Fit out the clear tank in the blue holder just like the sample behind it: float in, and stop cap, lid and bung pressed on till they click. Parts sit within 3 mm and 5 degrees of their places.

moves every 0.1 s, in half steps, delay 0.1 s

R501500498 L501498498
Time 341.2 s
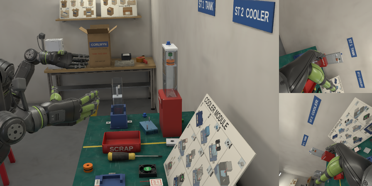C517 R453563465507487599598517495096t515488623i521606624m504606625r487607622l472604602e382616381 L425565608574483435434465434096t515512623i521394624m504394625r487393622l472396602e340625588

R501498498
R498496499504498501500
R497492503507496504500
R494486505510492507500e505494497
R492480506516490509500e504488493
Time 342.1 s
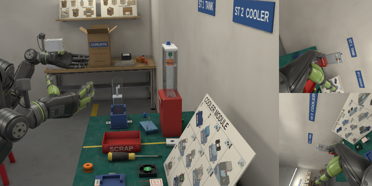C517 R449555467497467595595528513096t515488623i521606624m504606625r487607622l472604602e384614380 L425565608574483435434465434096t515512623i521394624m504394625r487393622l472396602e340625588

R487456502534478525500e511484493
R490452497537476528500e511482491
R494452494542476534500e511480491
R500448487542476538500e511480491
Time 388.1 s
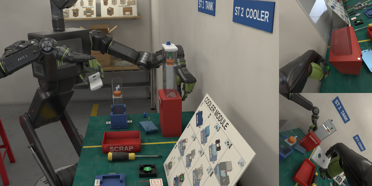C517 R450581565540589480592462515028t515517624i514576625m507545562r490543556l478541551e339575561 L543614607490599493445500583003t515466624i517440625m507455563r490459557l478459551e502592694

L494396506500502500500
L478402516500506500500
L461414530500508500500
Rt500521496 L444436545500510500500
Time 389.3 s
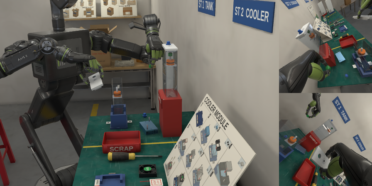C517 R450581565540589480592463515028t514517624i514576625m507545562r490543556l478541551e339575561 L506582627489599495467501594003t516466624i517440625m507455562r490458556l478458550e506586708

L412500447501516503500
L417500438499516502500
L417498436499516502500
L419500437499516502500
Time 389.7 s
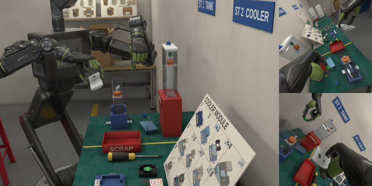C517 R450581565540589480592462515028t514517624i514576625m507545562r490543556l478541551e339575561 L486582616488599498480500598003t516466624i517440625m507455562r490458556l478458550e504586694

L423506438500514500500
L442518452498512499500
L469530478498510499500
L493528496499506502500
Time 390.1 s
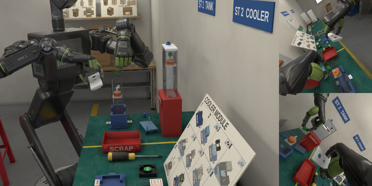C517 R449581565540589480591462515028t514517624i514576625m507545562r490543556l478541551e339575561 L470585603488599499491499600003t516466624i517440625m507455562r490458556l478458550e498586680

L501514503
L501504504498502499500
hold
hold
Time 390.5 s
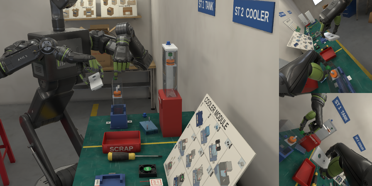C517 R450581565540589480591462515028t514517624i514576625m507545562r490543556l478541551e339575561 L469589602488599500494500600003t516466624i517440625m507455562r490458556l478458550e497589681

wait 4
L501498504
hold
hold
hold
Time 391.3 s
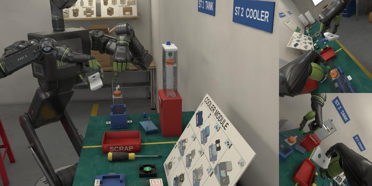C517 R449581565540589480591462515028t514517624i514576625m507545562r490543556l478541551e339575561 L469589602488599499494500600003t516466624i517440625m507455562r490458556l478458550e497589681

L504508508498500499500
L507516513496500499500
L505516510496500499500
L503512505
